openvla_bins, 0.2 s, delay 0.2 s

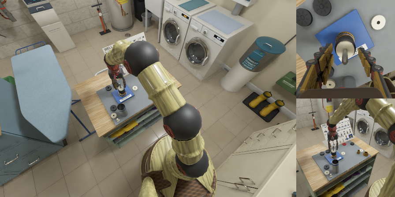R -223 -101 960, -1 49 87, 99 -9 6, 57. Camera 1732, 0 -49 -87

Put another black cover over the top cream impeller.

114 154 117 129 123 120 125
